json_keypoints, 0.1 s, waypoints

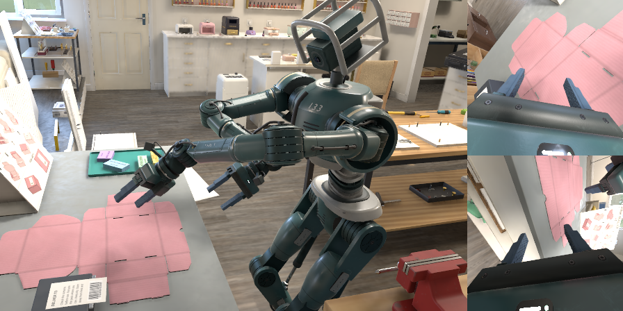R 393 17 72, 83 1 -56, 56 1 83, 73. L 661 82 129, 74 -11 -67, -60 -55 -57, 79. Base. Camera 684 1080 688, -28 -88 -39, -96 28 5
{"right": {"points": [294.0, 15.6, 139.9, 366.9, 16.7, 33.9, 419.3, 17.3, 110.7]}, "left": {"points": [572.4, 95.7, 208.9, 630.9, 54.7, 100.5, 690.7, 109.6, 157.2]}, "base": [0.0, 0.0, 0.000]}

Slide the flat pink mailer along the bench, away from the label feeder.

{"right": {"points": [294.6, 14.6, 140.5, 367.6, 16.6, 34.6, 420.0, 17.2, 111.5]}, "left": {"points": [590.2, 85.7, 212.1, 644.0, 35.3, 105.3, 685.7, 121.1, 131.6]}, "base": [0.2, 0.2, -0.001]}
